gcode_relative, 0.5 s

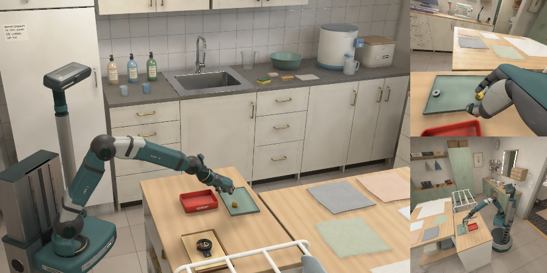R 513 468 76, -9 48 -87, 99 17 -1, 18, tips 15 24 125, 15 70 126, 6 43 74. Base. Camera 1115 -1051 1104, -38 82 -42, 91 42 0

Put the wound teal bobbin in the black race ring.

G91 G1 X-11.5 Y73.1 Z-20.8 A1.7 B0.5 C3.4 S18.3
